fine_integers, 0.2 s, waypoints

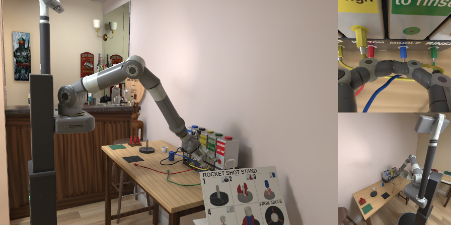R 743 -270 124, 63 -2 -78, -1 -100 3, 0, tips 0 -13 156, 30 116 163, 0 3 159, -30 84 181. Base. Camera -170 -1487 622, 48 86 -15, 87 -48 5
74279,-26956,12385,29367,40,10382,0,0,-1341,15597,3035,11635,16343,0,258,15931,-3034,8358,18082,0,0,0

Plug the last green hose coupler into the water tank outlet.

73947,-27406,13468,30026,-328,10493,0,0,133,14649,3034,10835,16844,0,-2406,13800,-3034,9658,17482,1,1,-5
